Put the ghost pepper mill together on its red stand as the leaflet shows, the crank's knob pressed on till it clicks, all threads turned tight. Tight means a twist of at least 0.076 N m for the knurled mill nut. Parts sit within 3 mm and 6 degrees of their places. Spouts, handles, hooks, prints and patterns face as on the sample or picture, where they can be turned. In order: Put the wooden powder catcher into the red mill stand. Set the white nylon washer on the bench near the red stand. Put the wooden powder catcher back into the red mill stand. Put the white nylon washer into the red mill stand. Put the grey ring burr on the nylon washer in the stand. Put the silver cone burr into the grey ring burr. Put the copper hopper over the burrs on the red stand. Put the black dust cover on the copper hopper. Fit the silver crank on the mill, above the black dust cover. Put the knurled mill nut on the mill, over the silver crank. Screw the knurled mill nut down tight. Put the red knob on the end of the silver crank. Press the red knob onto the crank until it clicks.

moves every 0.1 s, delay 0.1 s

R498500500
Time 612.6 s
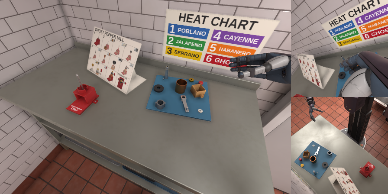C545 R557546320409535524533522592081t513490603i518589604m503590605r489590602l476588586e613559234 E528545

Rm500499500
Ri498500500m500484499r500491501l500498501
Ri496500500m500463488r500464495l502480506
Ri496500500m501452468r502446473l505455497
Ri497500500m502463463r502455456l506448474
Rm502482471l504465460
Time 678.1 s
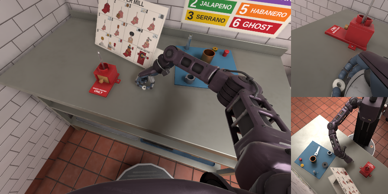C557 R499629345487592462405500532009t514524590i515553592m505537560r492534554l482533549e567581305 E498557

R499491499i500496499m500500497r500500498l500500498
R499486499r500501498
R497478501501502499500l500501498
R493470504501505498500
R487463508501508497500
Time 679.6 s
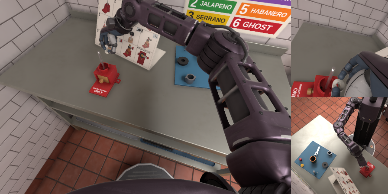C557 R462586358474592473430501572008t515524591i515553592m505536557r492535551l482534546e546555316 E498557

R479499505
R489501502500502501500
R496501500
Rt499503499i501496498
hold
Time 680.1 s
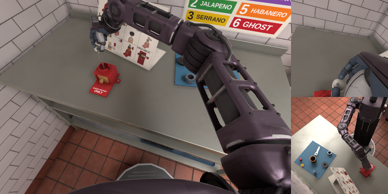C557 R454585360470592474434500575008t515524591i515553592m505536557r492535551l482534546e537554316 E498557

hold
hold
hold
R499502499
R499504499499500500500
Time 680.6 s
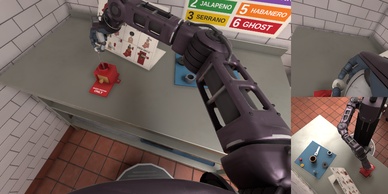C557 R454585360470592474434500575008t514524591i515553592m505536557r492535551l482534546e537554316 E498557

R499505499
R499506499499500501500
R499512499
R499519499
R499529499e500511499
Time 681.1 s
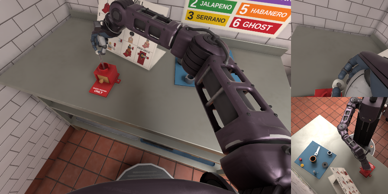C557 R454590360470591473434501575008t514524591i515553592m505536557r492535551l482534546e537557316 E498557

R499535499e499516498
R500534499
R500529499
R499519499
R499509499
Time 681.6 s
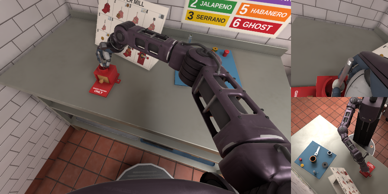C557 R454606360470591472434501575008t514523591i515553592m505536557r492535551l482534546e536565314 E498557

R499503499
hold
hold
hold
Rt500502499i500498499
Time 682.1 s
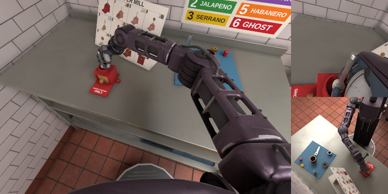C557 R454608360470591473434501575008t514523591i515552592m505536557r492535551l482534546e536567314 E498557

R500498499t500500499i500500501
R501498500t500498500i500502500
R502497501t500495501i500505500
R504494503t499492500i499509499m500500501r500500501l500500501
R508491504t500495500m500500503r500499502
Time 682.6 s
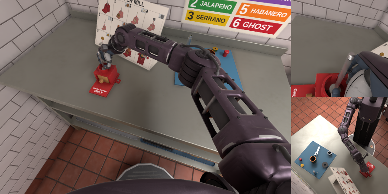C557 R454607361470591473434501575013t514520591i515555592m505536557r492535551l482534546e536566314 E498557

R515488506m500500504r500499504
R524485506499501501500m500500504r500499503l500500501
R534484505497502503500l500500501
R543485503496503504500r500500501l500500501
R550488501495504505500l501499503e546501494
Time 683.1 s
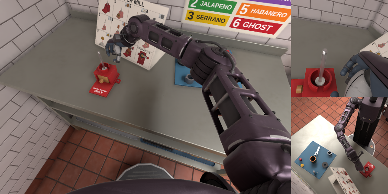C557 R467600364467590471436501577020t514517591i514562591m505536562r492533554l482534547e545564315 E498557

R555492500495505506500e550502490
R557496499495505507500e550504486
R558499498495505507500l500500501e546508483
R558501497495506506500e543510480
R557504496495506506500e540509478
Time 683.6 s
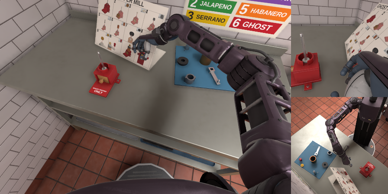C557 R496597364454582468443500582020t514517591i514562591m505536562r492534555l482533550e569566309 E498557

R557505496495506506500
R557506496496506507500
R557507496497507507500
R557508495497507506500
R556510495497508506500
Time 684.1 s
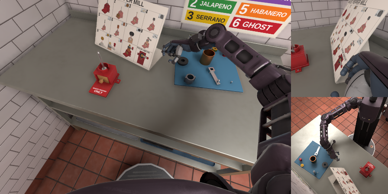C557 R526600362440574469454500589020t514517591i514562591m505536562r492534555l482533550e588571296 E498557

R555512494497508506500e522504476
R554513493498508505500e520502477
R550513492498507505500
R542512492499506504500
R532510493499505503500
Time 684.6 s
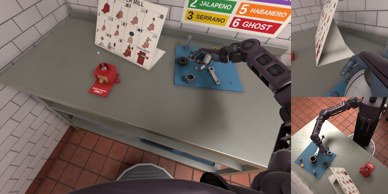C557 R556607359428565476468500595020t514517591i514562591m505536562r492534555l482533550e600574282 E498557

R520507495
R511504497
R503501499500501500500
R500500499
hold
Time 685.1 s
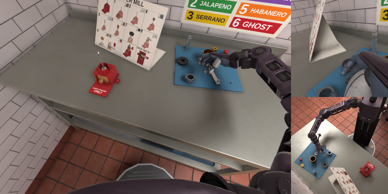C557 R562609358427564478471500596020t514517591i514562591m505536562r492534555l482533550e601575280 E498557

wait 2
Ri499501502
Rt500496506i498507508
Rt501487512i498517513
Rt500477512i500522511
Rt500477507i501517505
Rt499486501i501510499
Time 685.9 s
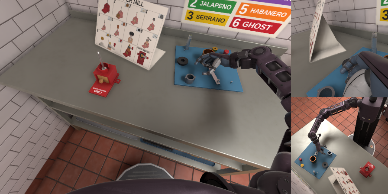C557 R562609358427564478471500596047t514500604i512583605m505536562r492534555l482533550e601575280 E498557

Rt499493499
hold
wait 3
R497502498t500512501i500488500
R494505498500499500500
R490509496t500515501
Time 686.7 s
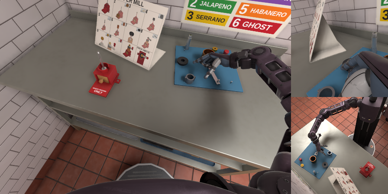C557 R562610357427564477471500596056t513491604i513584605m505536562r492534555l482533550e601575280 E498557

R487513495t500506500i500500499
R486515495500499500500t500508500i500495500m500500499r500500499l500500499
R487516495t500505500i500497500m500500501r500500501l500499500
R491514497i500495500m500501500r499500500l500500499
R495511498i500499500m500500501r500500501l500500501
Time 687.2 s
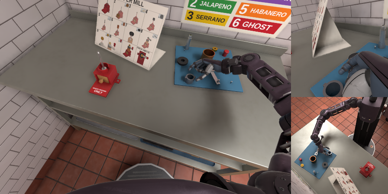C557 R556617356427564476469500595034t513507605i513571605m505536562r492534555l482533550e600579279 E498557

R497507499t500503500i500495500m500500499r500500499l500501500
R498503499t499500500i500501500m500500501r500500501
R498501499t500499500i500501500
Rm500500501r500500501
Rt500499500
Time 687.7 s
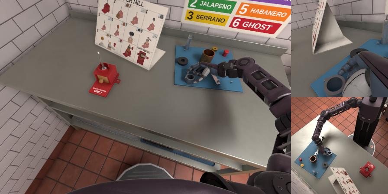C557 R554620355427564476469500595032t512509605i513570605m505537563r492533556l482533550e599581279 E498557

Rl500499500
hold
Rt500505500i500495500
R500499499
Ri500495500
Rt500504500i500495500
Rt500504500i500495500
Rt500504500i500501500
Rt500501500i500498500
Rt501507499i501492499m500500498r500500498l501501499
Rt501512498i502485498m500500497l501500498
Rt501514497i502484497r500500497
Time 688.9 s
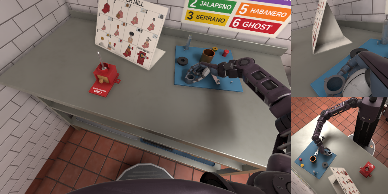C557 R555620355427564476469500595023t513515605i513565605m505537563r492533556l482533550e599581279 E498557

R499498499t501516497i502483497m500500497l500500498
R499496499m500500497r500500497l501500498
R499492500
R498486500i501484496m500500497r500500498l500500498
R494480500r500500498l500500498
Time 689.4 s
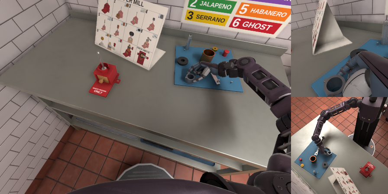C557 R555619355427564476469500595022t512515605i513563606m505537558r492533552l483533547e599580279 E498557

R488474502500500499500e504486503
R478471505500501498500m500500498r500500498l500501498
R467469509499502498500
R458470510499503498500
R452471510499504498500t503516497m500501498r500501499l500501499
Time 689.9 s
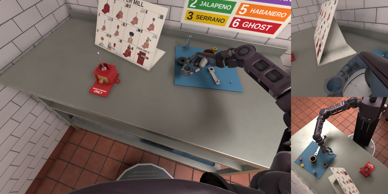C557 R546607358428565477470501595022t512515605i512562605m505537555r492533549l482534544e600574282 E498557

R448472509499504498500
R447474508499504498500e485485523
R447476506499505497500
R447477505500505497500t501517497r499501499
R445478504500506498500
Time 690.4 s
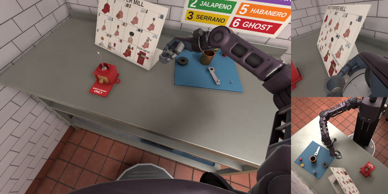C557 R520593363429568480477505597022t513515605i512562605m505538553r492534548l482535543e593567293 E498557

R444479503500506498500
R444480501500507498500
R445482499500507498500
R444483498501508498500e464487521
R444485496502508499500e460488520
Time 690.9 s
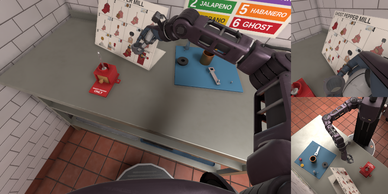C557 R492583365431571488488505599022t513515605i512562605m505538553r491535547l482535543e578561306 E498557

R443487494502508499500
R445492491502509499500
R450501490503509499500
R460511490503507499500
R472523492502504500500
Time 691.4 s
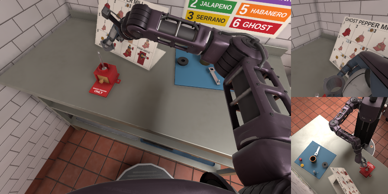C557 R462580362432573502504501600022t513515605i512562605m505538553r491535547l482535543e552559315 E498557

R485534495501502500500e487519499
R494537498
R499533498
R499525498
R499515498
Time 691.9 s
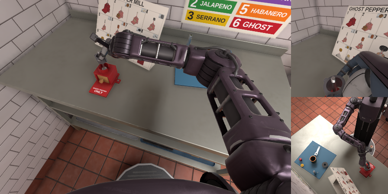C557 R456595361432573504506500600022t513515605i512562605m505538553r491535547l482535543e548567314 E498557

R499507499
hold
hold
hold
R500500498
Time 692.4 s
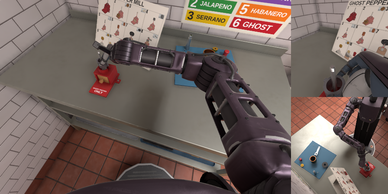C557 R456599361432573504506500600022t513515605i512562605m505538553r491535547l482535543e548570313 E498557

R499501498500499500500
R499502498
R499502498
R498502499
R497502499
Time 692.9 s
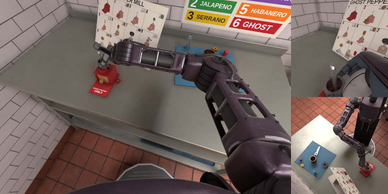C557 R455600360432573504506500600022t513515605i512562605m505538553r491535547l482535543e548571313 E498557

R498503499
R500503498
R502504498
R503506499
R502507499
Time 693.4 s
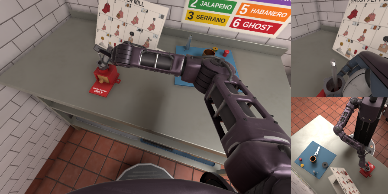C557 R455602360432573504505500600022t513515605i512562605m505538553r491535547l482535543e548572313 E498557

R500507499
hold
hold
R500499499
hold
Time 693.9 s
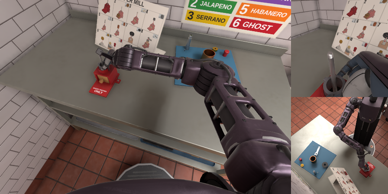C557 R456605360432573504505500600022t513515605i512562605m505538553r491535547l482535543e548574312 E498557

hold
R499499499t500508499i501492499
R499498499t499500500i500499500
R500497499t500498500i500502500e502495501
R503496498t500496500i500504500
R507493498t501492500i500509500m500499502r500500501l500500501
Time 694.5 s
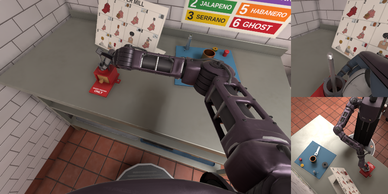C557 R456605360432573504505500600025t512513605i512564606m505538553r491535547l482535543e549573312 E498557

R511490498m500499506l501498502
R518484500500503500500t500496500i500505500m500498506r500499505l500499504
R525479500499505500500m500499506r500499504l500499503
R533476502498509501500m500500504
R540476505497513502500t500501500m500501503r500500502l500500503e529487496
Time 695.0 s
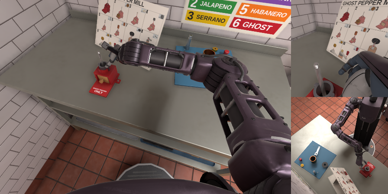C557 R464598360432573506509501600035t512506605i512572606m505536559r492534551l482533546e556570312 E498557

R547478508497516503500e531487494
R551482510497518503500r500500502l500500501e532491491
R552487513498519503500r500500502l501500501e528495490
R551491516498519503500e527495489
R550495519499519503500
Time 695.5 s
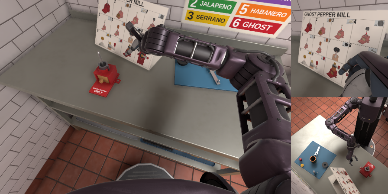C557 R489588366432570522537507593035t512507605i512572606m505537562r492534554l482533549e572565308 E498557

R550498521500519502500r500500501l500500501
R549501522500519502500
R548503524501520502500
R547505526502520502500e509502494
R545507527503519501500e505500497
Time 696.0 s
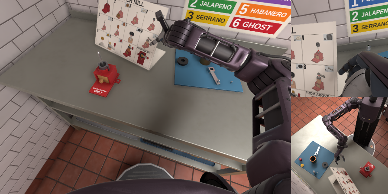C557 R516587378440567544566510574035t512507605i512572606m505537562r492534555l482533550e581566303 E498557

R544509528503519501500
R542510528503520500500
R541512529504520499500
R541515529505520498500
R540517527505519498500
